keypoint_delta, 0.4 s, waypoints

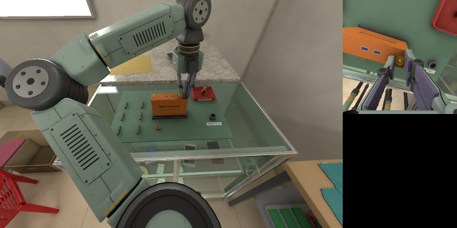R 50 295 399, 0 100 0, 94 0 34, 18. Base. Head -3 47. Camera 433, 0 73 69, 100 0 0

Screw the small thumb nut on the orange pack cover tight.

R501500500507500528492500472 B500500500 E500499
